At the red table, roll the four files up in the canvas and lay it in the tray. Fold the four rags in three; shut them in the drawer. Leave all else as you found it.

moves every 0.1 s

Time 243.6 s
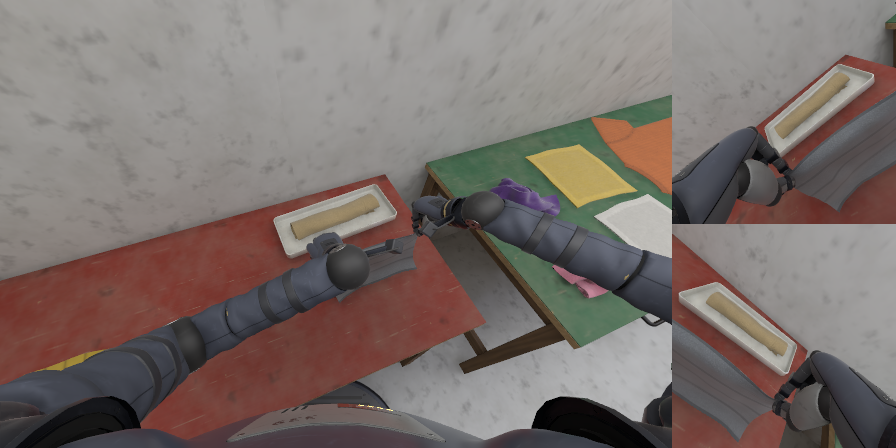C555 R553648350499600501458499591000t515537624i517548625m506545563r490543556l478542551e621585272 L498647325499600502535502406000t515462624i517450625m507455563r490457556l478459551e434624273 E500554

R500481500e500480500 L500481500e500479500
R500483500e499481500 L500484500e499480499
R500488500e499484500 L500489500e499482498
R500494499e499490500 L500494500e499490498
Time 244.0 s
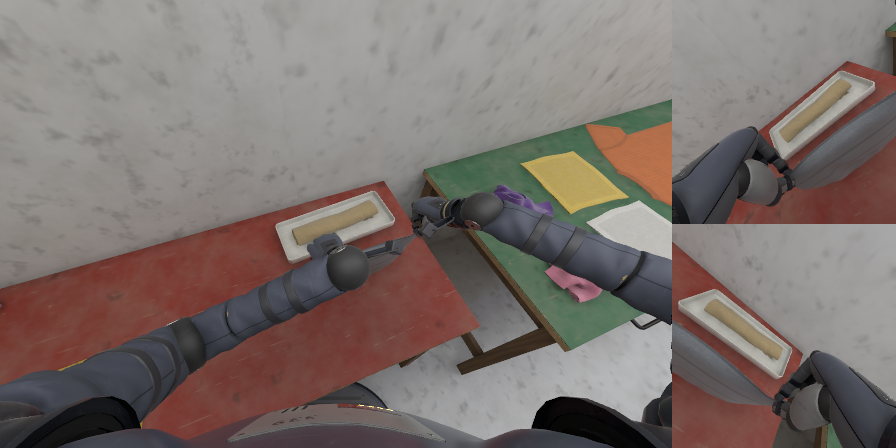C555 R553649350499600501458498591000t515537624i517548625m506545563r490543556l478542551e620586272 L498649325499600502535502406000t515462624i517450625m507455563r490457556l478459551e434624273 E500554

hold
R500501500
L500500500
hold
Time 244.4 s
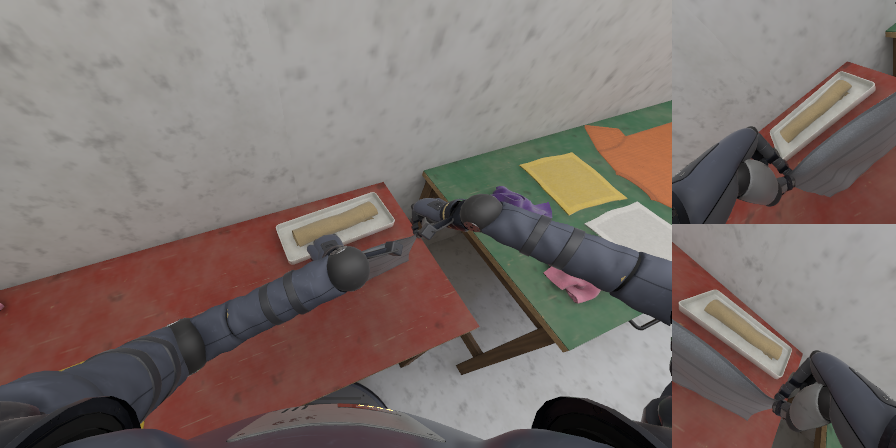C555 R553650350499600501458499591000t515537624i517548625m506545563r490543556l478542551e620586272 L498649325499600502535502406000t515462624i517450625m507455563r490457556l478459551e434624273 E500554

hold
hold
hold
hold
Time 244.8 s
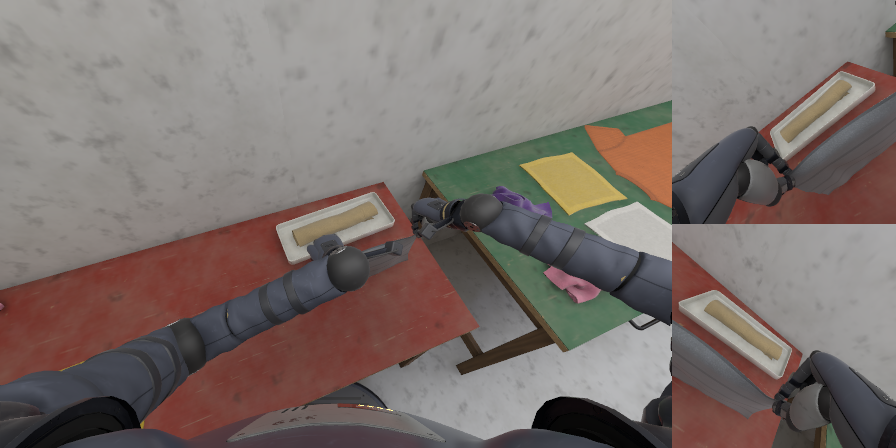C555 R553649350499600501458499591000t515537624i517548625m506545563r490543556l478542551e620586272 L498649325499600502535502406000t515462624i517450625m507455563r490457556l478459551e434624273 E500554

hold
hold
hold
hold
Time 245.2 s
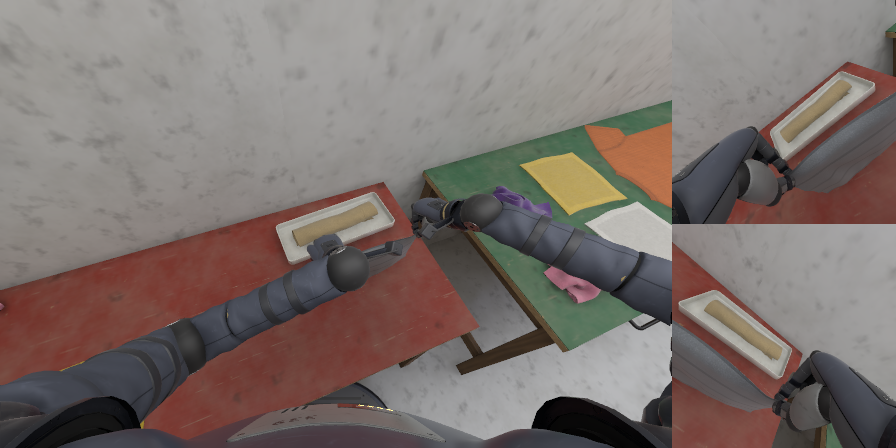C555 R553649350499600501458499591000t515537624i517548625m506545563r490543556l478542551e620586272 L498649325499600502535502406000t515462624i517450625m507455563r490457556l478459551e434624273 E500554

hold
hold
hold
hold
